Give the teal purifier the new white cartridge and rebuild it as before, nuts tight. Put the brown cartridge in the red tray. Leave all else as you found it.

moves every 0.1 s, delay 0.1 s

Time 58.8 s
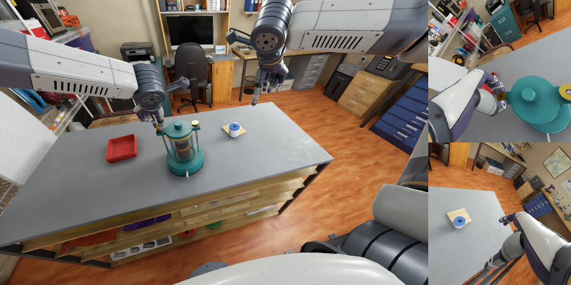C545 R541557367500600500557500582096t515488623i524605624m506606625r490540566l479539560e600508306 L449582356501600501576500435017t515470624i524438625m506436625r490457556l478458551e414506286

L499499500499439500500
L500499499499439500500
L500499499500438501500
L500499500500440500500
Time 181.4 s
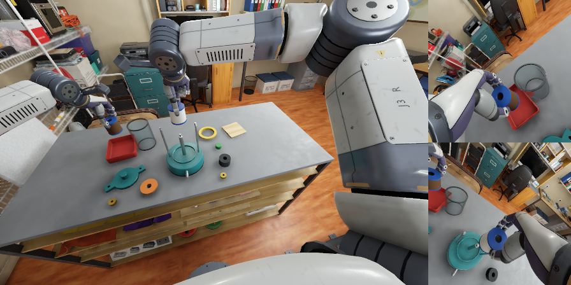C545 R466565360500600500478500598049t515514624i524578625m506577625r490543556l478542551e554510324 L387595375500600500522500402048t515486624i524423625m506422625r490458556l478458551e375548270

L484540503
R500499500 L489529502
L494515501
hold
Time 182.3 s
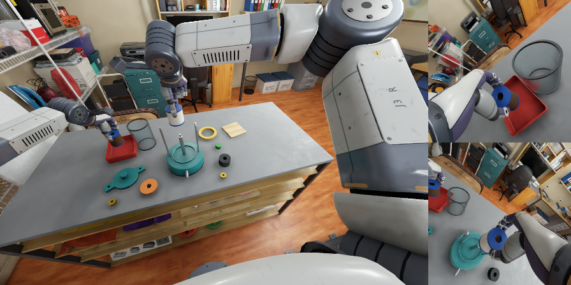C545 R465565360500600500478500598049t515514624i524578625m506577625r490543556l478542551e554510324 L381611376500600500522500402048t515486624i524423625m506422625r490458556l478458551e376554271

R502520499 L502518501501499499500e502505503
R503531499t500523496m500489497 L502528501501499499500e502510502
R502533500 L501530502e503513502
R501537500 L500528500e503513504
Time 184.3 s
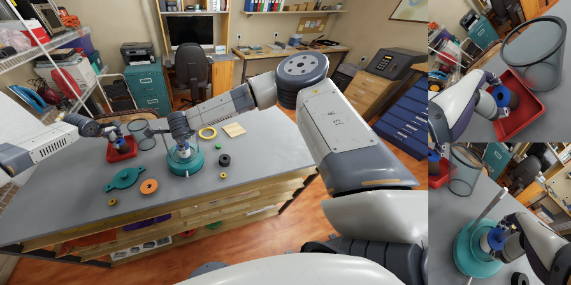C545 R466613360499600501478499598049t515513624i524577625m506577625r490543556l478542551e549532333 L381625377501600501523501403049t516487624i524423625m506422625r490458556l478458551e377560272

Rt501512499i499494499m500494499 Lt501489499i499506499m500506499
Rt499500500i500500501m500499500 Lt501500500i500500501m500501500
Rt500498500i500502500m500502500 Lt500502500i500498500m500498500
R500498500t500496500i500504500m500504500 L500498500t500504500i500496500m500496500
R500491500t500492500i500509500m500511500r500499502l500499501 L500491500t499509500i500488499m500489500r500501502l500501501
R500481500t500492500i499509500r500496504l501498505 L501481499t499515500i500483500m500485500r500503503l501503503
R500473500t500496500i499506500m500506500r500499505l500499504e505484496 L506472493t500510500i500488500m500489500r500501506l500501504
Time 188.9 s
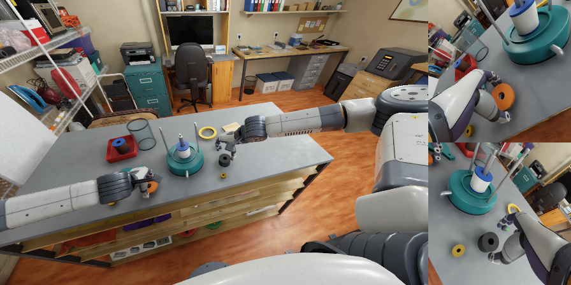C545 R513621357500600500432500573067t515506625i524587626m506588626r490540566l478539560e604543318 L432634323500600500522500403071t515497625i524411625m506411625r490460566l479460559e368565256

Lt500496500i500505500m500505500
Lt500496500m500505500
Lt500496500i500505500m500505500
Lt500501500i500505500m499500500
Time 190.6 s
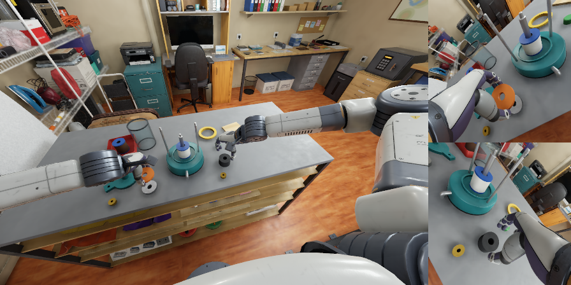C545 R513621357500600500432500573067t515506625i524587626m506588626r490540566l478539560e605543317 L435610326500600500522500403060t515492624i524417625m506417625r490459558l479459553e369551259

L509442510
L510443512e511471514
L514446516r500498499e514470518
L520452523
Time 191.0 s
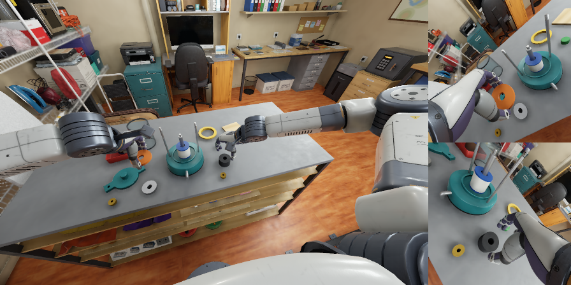C545 R513621357500600500432500573067t515506625i524587626m506588626r490540566l478539560e605543318 L438588330500600500522500403060t515492624i524417625m506417625r490459556l478458551e372541264

L527462530
L533474537
L537488541
L538500542
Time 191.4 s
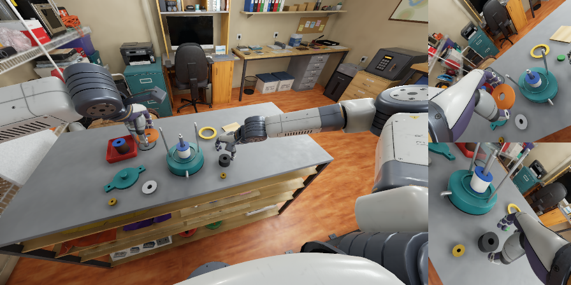C545 R513622357500600500432500573067t515506625i524587626m506588626r490540566l478539560e604543318 L449575342500600500522500403060t515492624i524417625m506417625r490457556l478458551e384535278

L537507541e540499536
L532509536e536500529
L526508528e528501521
L516506518
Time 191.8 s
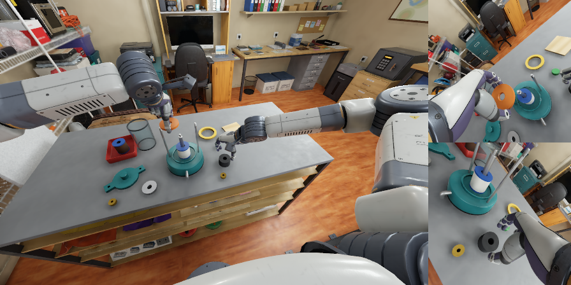C545 R513622357500600500432500573067t515506625i524587626m506588626r490540566l478539560e604543317 L462576356500600499522499403060t515492624i524417625m506417625r490457556l478458551e397534290

L507503508
L501501502500500500500
hold
hold
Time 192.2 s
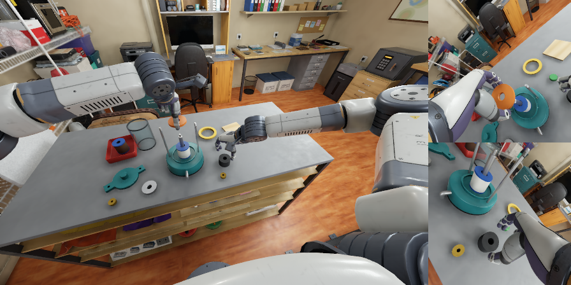C545 R513621357500600500432500573067t515506625i524587626m506588626r490540566l478539560e605543318 L466578360500600499522499402060t515492624i524417625m506417625r490457556l478458551e400535291

hold
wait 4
R499506500500499500500 L500509500
R499513499 L499519501501500500500
R499520499 L499530501
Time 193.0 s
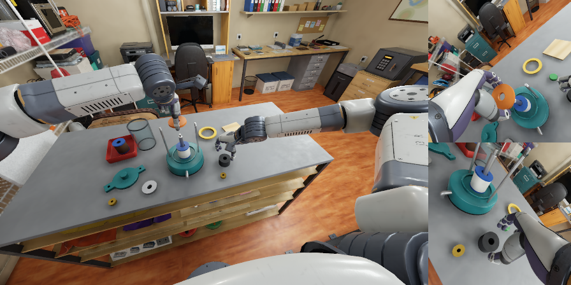C545 R513624357500600500432500573067t515506625i524587626m506588626r490540566l478539560e604544318 L465581360500600500522500403060t515492624i524417625m506417625r490457556l478458551e399537292

R500523500 L498534501
R500521501e496508504 L499535500
R500517500 L500535500
L500535500e502515503
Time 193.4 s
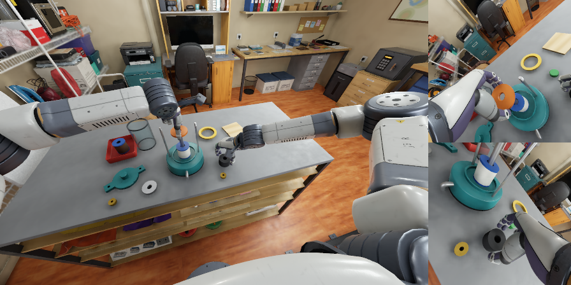C545 R513631357500600500431499573067t515506625i524587626m506588626r490540566l478539560e602547319 L465594360500600500522500402060t515492624i524417625m506417625r490457556l478458551e398544292

R500504499 L500536500e501516502
L500532500e502513502
L500529499
L500521500
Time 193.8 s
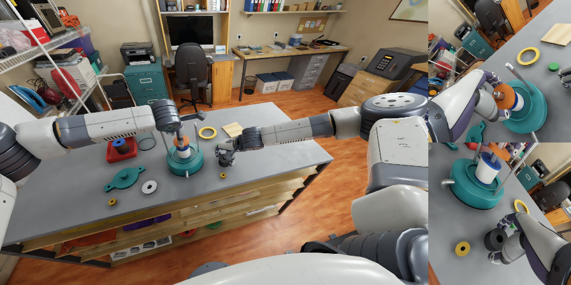C545 R513632357500600500431500573067t515506625i524587626m506588626r490540566l478539560e602548320 L465606360500600500522500402060t515492624i524417625m506417625r490457556l478458551e399549293

L500514500
L500507500
hold
hold
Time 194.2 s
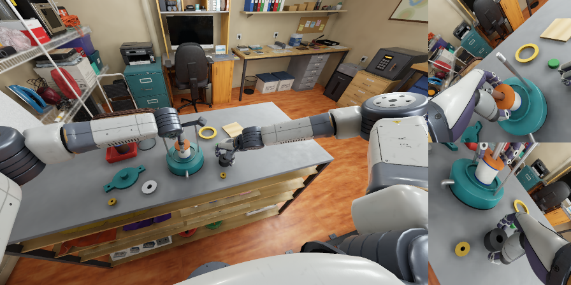C545 R513632357500600500432500573067t515506625i524587626m506588626r490540566l478539560e602548320 L465610360500600500522500402060t515492624i524417625m506417625r490457556l478458551e399551293

Rt500504500i500496500m500495500 Lt500483499i500509500m500509499
Lt500494500i500503500m500503500
Rt500504500i500496500m500495500 Lt500501500i500499500m500499500
Rt500504500i500496500m500495500 L500499500t500503500i499497500m500497500
Rt500504500i500495500m500495500 L500491500t500505500i500495500m500495500
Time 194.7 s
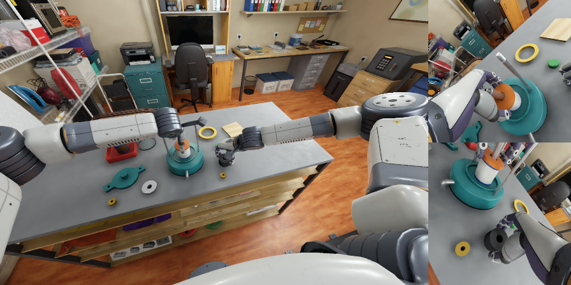C545 R513632357500600500432500573058t515510625i523583626m506583626r490540566l478539560e602548320 L465610360500600500522500402063t515494624i524416625m506416625r490457556l478458551e399551293

Rt500504500m500495500 L500482500t500506500i500492500m500491500r500502504l501502502
Rt500504500i500495500m500494500 L500474501t500504500i500494500m500494500r500501504l501502505
R500500500t500499500i500495500m500500499 L500470500t500501500r500502507l500501504
Ri500498500 L500466500r500500504l500501503
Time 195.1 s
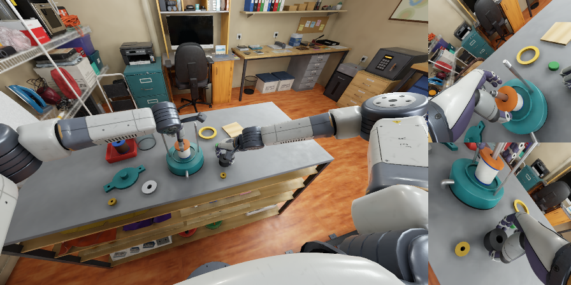C545 R513632357500600500432500573052t515512625i524578626m506578626r490540566l478539560e602548320 L465603360500600500522500402076t515499624i524408626m506408625r490458559l479460554e398547292

Rt500509499i500497499m500496498r500500499l500500499 L500462500r500500503e500479498
Rt501519498i499494499m500491499r500500497l501500497 L500454500r500500502l500500502e502474498
Rt502525496i499490498m500488498 L497449497r500500502l500500502e499472495
Rr500500497l501501497 L488454486r500500502e488476487
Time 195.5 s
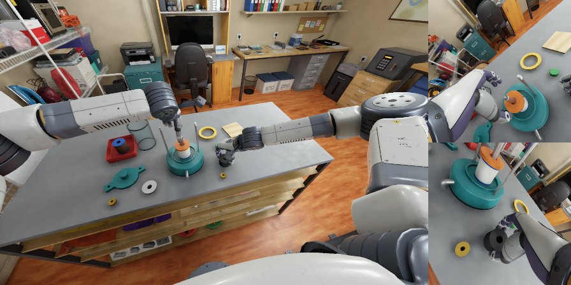C545 R513632357500600500432500573050t515513624i524577625m506578625r490540564l479539558e602548320 L465587360500600501522500402075t515498624i524408626m506408625r490459563l478461557e398538291

R500498500i499488498m500488497r500500497l501501497 L475466473r500500502l501500502
R500491500 L465482462r500501501
R499480500500501500500r500500497l500500498 L460494457r500501501
R497466500500502500500i499489498r500500497l500500498 L460507454l500500501
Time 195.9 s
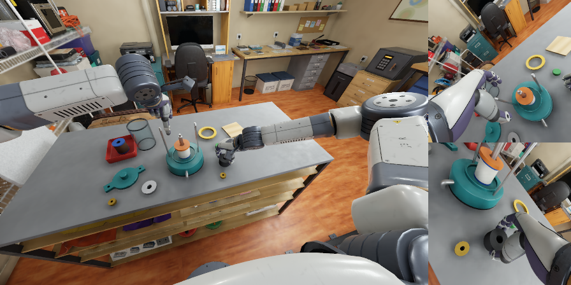C545 R513630357500600500432499573049t515514624i524577625m507577625r490540561l479540555e603546319 L455576349500600501522501402075t515498624i524408626m506408625r490459566l479461559e386535280

R495455500500504500500e501476496 L462517456e462510459
R492447501500506500500 L467530462e468515462
R489444500499508499500m499488497r500501498l500501498 L472541469e475519467
R488443501499509499500 L480551478
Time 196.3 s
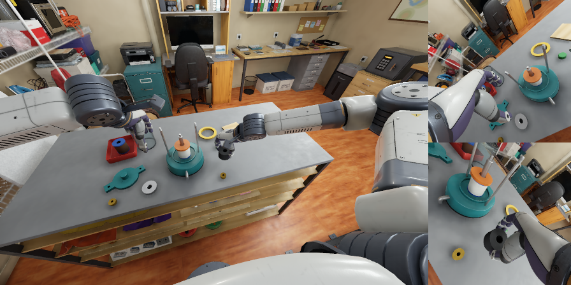C545 R511613357499600501436499577049t515514624i524576625m507577625r490540558l479540553e603537318 L442583334500600501522501403075t515498624i524408626m506408625r490460566l479461560e373541266

R488442501500509500500 L485557485
R488443501500509500500r499501499l500501499e489472499 L490559488
R487443501500509500500e487469499 L491560489
R483444501500510500500e481467500 L491558489
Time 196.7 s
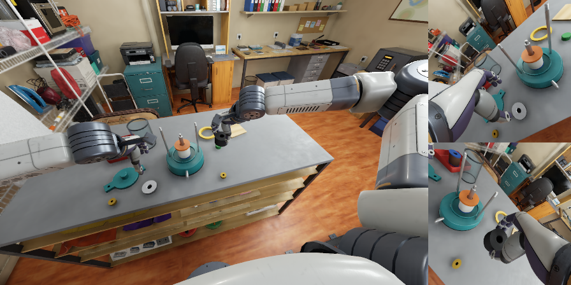C545 R506591357500600500446500584048t515514624i524576625m506577625r490541557l478541551e599526317 L436605327500600500522500402075t515498624i524408626m506408625r490460566l479461560e369551260

R477448501500510500500r500502499 L491555490
R467456502500511500500 L492545492
R457465503500512500500 L495533495
R449480503500512500500e443476513 L497518497
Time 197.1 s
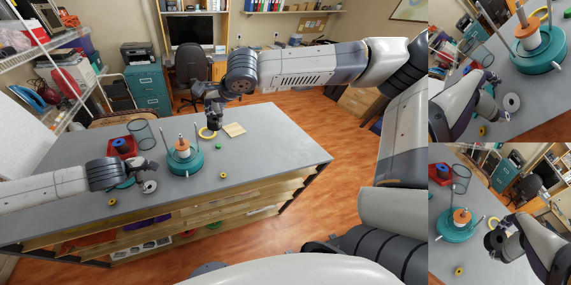C545 R496572358499600500458499591048t515514624i524576625m506577625r490543556l478541551e586515320 L433624324500600500522500402075t515498624i524408626m506408625r490460566l479461560e368560257

R444493504500511499500e437482513 L499507499
R444503503500510500500e436490512
R447508503500508500500e440497510
R458509503500507500500e452500506
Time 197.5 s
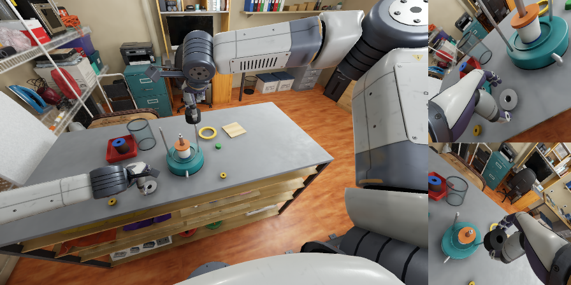C545 R476570359500600500472500596048t515514624i524576625m506577625r490543556l478541551e563511324 L433627323500600500522500402075t515498624i524408626m506408625r490460566l479461560e368561256

R469507502500505500500
R484504501
R494501500
hold
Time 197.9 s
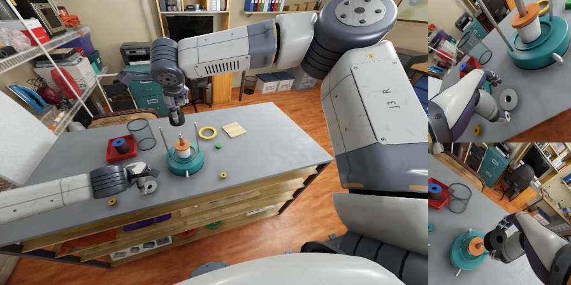C545 R465572360500600500477500597048t515514624i524576625m506577625r490543556l478541551e553511325 L433627323500600500522500402075t515498624i524408626m506408625r490460566l479461560e368561256

hold
hold
hold
hold
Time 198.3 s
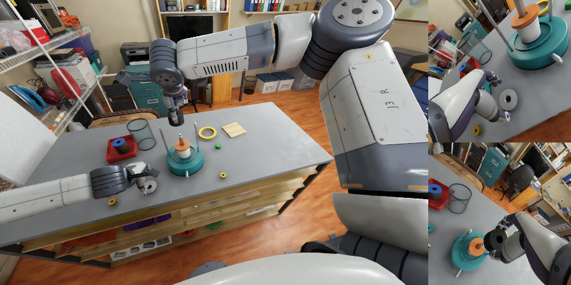C545 R465572360500600500477500597048t515514624i524576625m506577625r490543556l478541551e553511325 L432627323500600500522500402075t515498624i524408626m506408625r490460566l479461560e368561256

hold
hold
R500509501 L500509500t500497500i500501500m500501500
R500518501 L500519500t500490500i500504500m500505499r500500498l500500498e503505504
R500529501500501500500 L500525499t500496500i500501500m500502500r499500500l501500500e503507504
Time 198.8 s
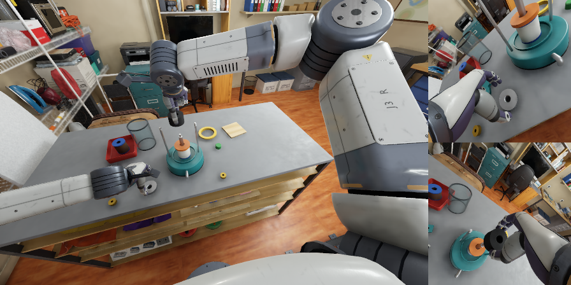C545 R465575360500600500477500597048t515514624i524576625m506577625r490543556l478541551e553513326 L432630323500600500522500402071t515495624i524409626m506409625r490460566l479461559e368562257

R500531501 L500522500t500488500i500506500m500507500r500500498l500500498e504508504
R501534500 L500514500499500500500t500504500i500501500m500499501r500500501l500500501e502509501
R500533500 Lm500499500e501503501
R500534499 Li500498500
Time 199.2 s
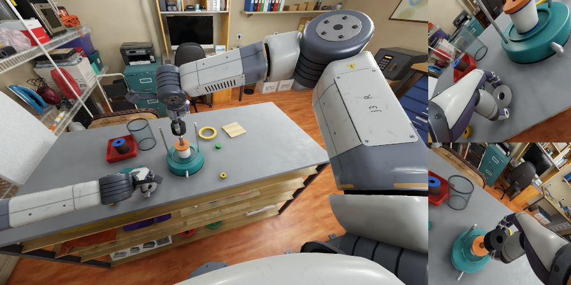C545 R465587360500600500478500598048t515514624i524576625m506577625r490543556l478541551e552518328 L432636323500600500522500402066t515493625i524412626m506412626r490460565l478461559e369565257

R500533500
R500531500e495513505
R500527500
R500520499
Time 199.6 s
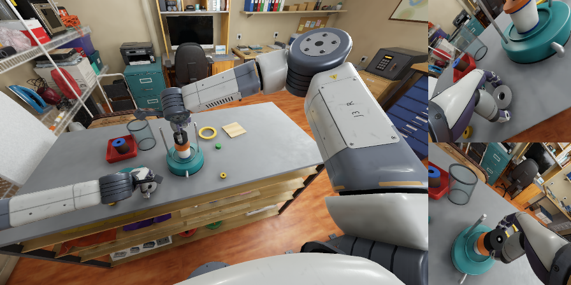C545 R465599360500600500478500598048t515514624i524576625m506577625r490543556l478541551e550523330 L432636323500600499522500402070t515496625i524411626m506411625r490460566l478461559e369564257

R500513499 L500500499
R500506500
hold
hold
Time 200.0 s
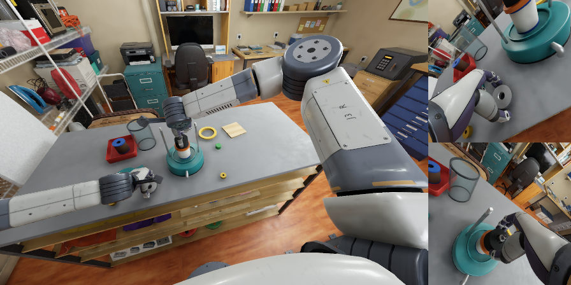C545 R465603360500600500478500598048t515513624i524576625m506577625r490543556l478541551e549525331 L432636323500600500522500402070t515496625i524411626m506411625r490460566l478461559e369565258

Rt501517498i499492499m500491498 Lt500495500i500504500m500505500
Rt500506500i500497500m500497500
Rt500499500i500501500m500501500 Li500504500m500505500
R500499500t500497500i500503500m500503500 Lt500496500i500504500m500505500
R500491500t500495500i500505500m500505500 Lt500496500i500504500m500505500
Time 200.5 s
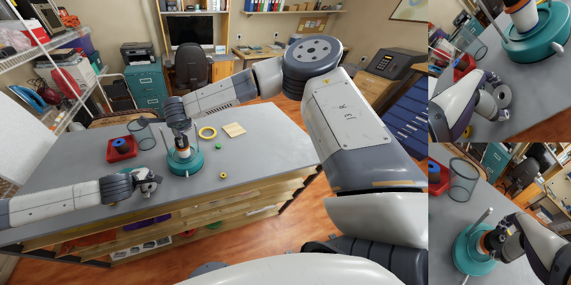C545 R465603360500600500478500598052t515512625i524578625m506578625r490543556l478541551e549525331 L432636323500600500522500402061t515491625i524415626m506416625r490460566l478461559e369565258

R500482500t500494500i500509500m500508500r500498504l500499503 Lt500496500i500504500m500505500
R500474500t500497500i500507500m500506500 Lt500501500i500505500m500501500
R502471500500499500500r500498507l501498506e506484494 Li500505500
R507466504500497500500t500501500l500499503e513482493 Lt500496500i500501500m500502500
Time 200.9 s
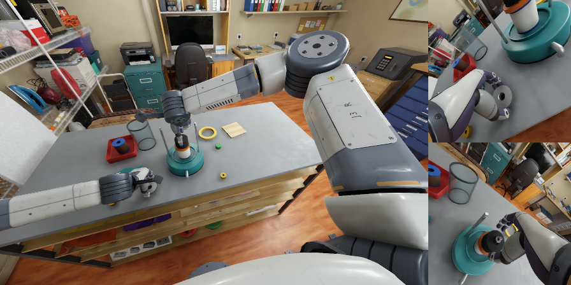C545 R465596360500600500478500598064t515507625i524586625m506586625r490541559l478540553e551521330 L432636323500600500522500402056t515490625i524419626m506419625r490460566l478461559e369565257

R514463508500493500500r500500504e524483493 Lt501486499i499503500m500506499r500500498l501500498
R525463514500488500500r500500502l500500502e539488493 Lt501477497i499507499m500510498r500500497
R535465519500483500500r500500502 Lt501477497i499510499m500510498l501500497
R540472522500481500500r500500502 Lt501477496i499512498m500513497r500500497
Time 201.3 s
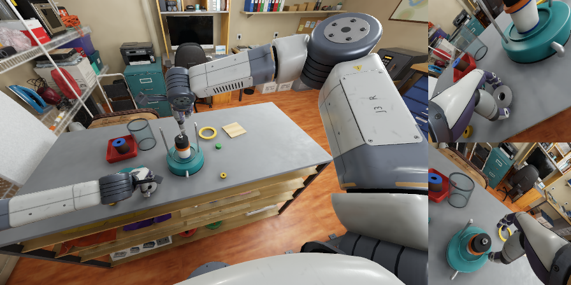C545 R472582364500600500467500594064t515507625i524586625m506586625r490541564l478539557e564516327 L432636323500600500522500402053t515487624i524419626m506420625r490460564l479461558e369565257

R539483522500480500500l500500502 L501498501i499512498r500500497l501500498
R534500519500479500500 L500491501l501500498
R530515517500479500500 L500480501r500500497l500500498
R527533515500479500500l501500501e529528500 L501466502
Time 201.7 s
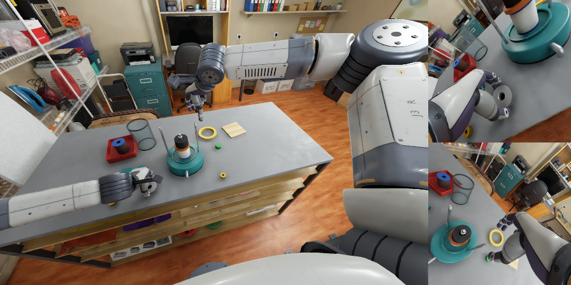C545 R485577371500600500443500582064t515508625i524586625m506586625r490541566l478539559e580522325 L432634323500600499522499403052t515488624i524420625m506420625r490460561l479461555e368563257

R524545513500480500500e523530501 L504455503r500499497l500500498
R522553512500480500500e519534502 L506447506
R521555511500480500500e516536502 L507444508
R520555512500480500500e512537502 L508443509r499499498l500499498
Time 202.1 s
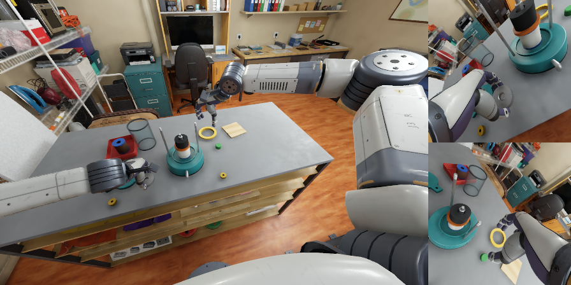C545 R495594376500600500424500564064t515508625i524586625m506586625r490541566l479539560e588535326 L434617325500600500522500403052t515488624i524420625m506420625r490459558l479461553e368554258

R520555511500479500500e509540502 L508442509
R520554511500480500500e505540502 L508442509
R519550510501481500500e503538502 L509443510r500498499l500499499
R516541508501485500500e500531501 L512445513
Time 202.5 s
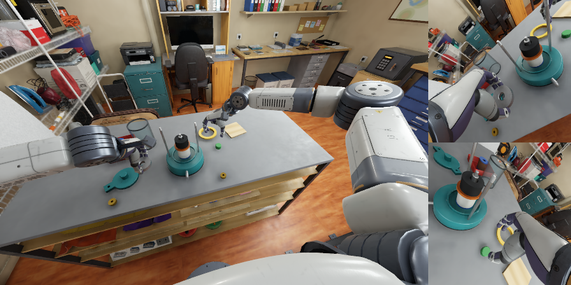C545 R502615380500600499409500542064t515508625i524586625m506586625r490541566l479539560e590549327 L437595328500600500522500403052t515488624i524420625m506420625r490459556l478460551e370544262

R512530506501488501500e500522500 L515447518
R506517503e498513501 L523456525
R502507501500497500500 L529466532
L535481538
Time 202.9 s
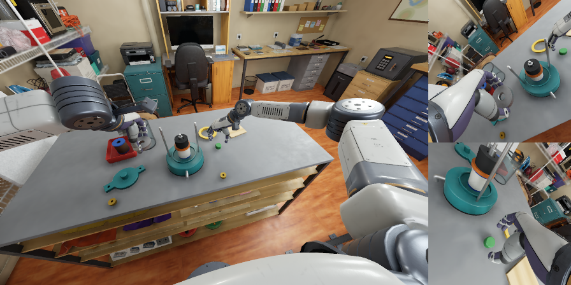C545 R506626382499600500405499530064t515508625i524586625m506586625r490541566l479539560e590556327 L444576336500600499522499402052t515488624i524420625m506420625r490457556l478459551e379534272

L537494541
L538504542
L536508540501499500500e540500534
L529509532e532501525
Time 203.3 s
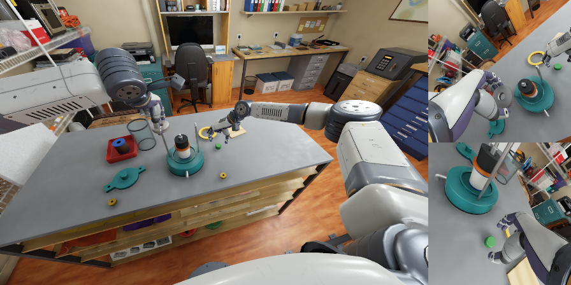C545 R506626382500600500404500529064t515508625i524586625m506586625r490541566l479539560e590556327 L458574351500600499522499402052t515488624i524420625m506420625r490457556l478459551e393534286

L521507523e524501517
R500499500 L511504512
hold
hold
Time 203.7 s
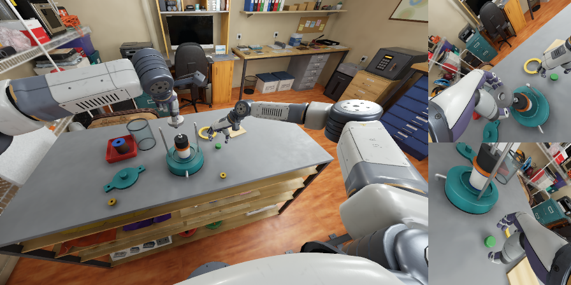C545 R506625382500600500404500529064t515508625i524586625m506586625r490541566l479539560e590556327 L465576359500600499523499403052t515488624i524420625m506420625r490457556l478459551e400533291

hold
L500500500
hold
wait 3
R500510500t500511500i500489500m500489500 L500508501
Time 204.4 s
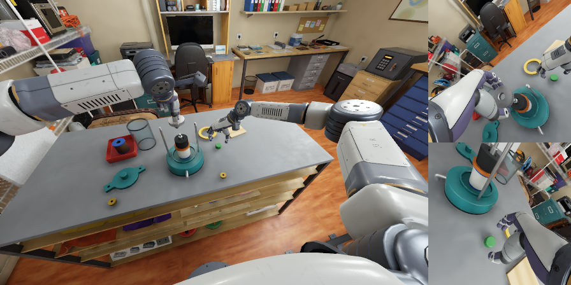C545 R506625383500600500404500529064t515508625i524586625m506586625r490541566l479539560e590556327 L465576359500600500523500403052t515488624i524420625m506420625r490457556l478459551e400534291

R500519500501500500500t500503500i499498500m500498500 L500516501
R500525499t500510499i499495500m500495499r500500498l500500498 L500526501
R500522500t500503500i500495500m500495500r500499500l500499500 L500529502
R500515500i500495500m500495500 L500532501
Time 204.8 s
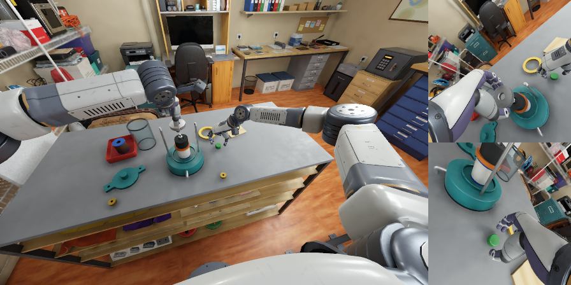C545 R506633382500600500404500529049t515516624i523580625m506579625r490541565l479539559e589560327 L465584360500600500523500403052t515488624i524420625m506420625r490457556l478459551e399538292

Rt500503500i500495500m500496501l500500501 L500530500e498513501
Rt500506499m500498499 L500527499
Rt501515497i500493499m500494498r500501498l500501498 L500523500
Rt500503500i500497500m500497500r500501500l501500500 L500517500
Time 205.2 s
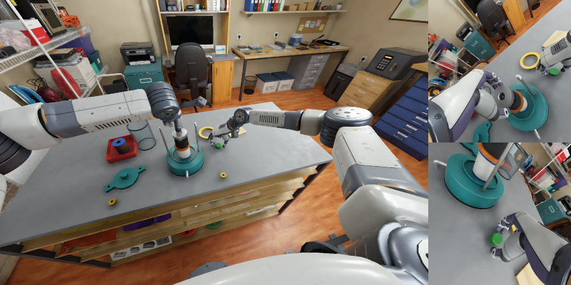C545 R506635383500600501404499529037t515523624i523574625m506574624r490540565l479539559e589561327 L465595360500600500523500403052t515488624i524420625m506420625r490457556l478459551e399543292

Rt500496501i500501500m500501501r500500501 L500512500
Rl500500501
L500502500
hold
